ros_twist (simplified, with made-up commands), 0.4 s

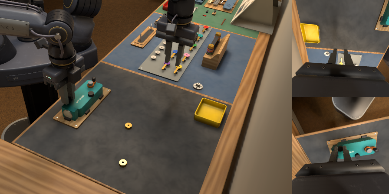R 434 57 57, 0 0 -100, -58 81 0, 16. L 459 375 138, 0 0 -100, -74 -67 0, 23. Base. Camera 1118 -32 643, -68 34 -65, 39 92 7

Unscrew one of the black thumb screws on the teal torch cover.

right_twist: {linear: {x: 0.000, y: 0.000, z: 0.000}, angular: {x: 0.00, y: 0.00, z: 0.00}}
right_gripper: {position: 0.031}
left_twist: {linear: {x: 0.000, y: 0.000, z: 0.000}, angular: {x: 0.00, y: 0.00, z: 0.00}}
left_gripper: {position: 0.023}
cmd_vel: {linear: {x: 0.000, y: 0.000}, angular: {z: 0.000}}
